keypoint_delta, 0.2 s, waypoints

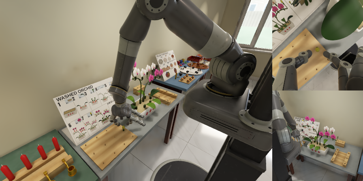R -64 569 612, 4 98 21, 99 -6 9, 35, tips 0 -30 175, 30 125 157, 0 28 178, -30 124 157. Base. Camera 642, 1 48 88, 100 -3 0

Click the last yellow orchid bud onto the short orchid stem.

R500525504512498502489500500t500506500i500500500m500493500r500499501 B500500500
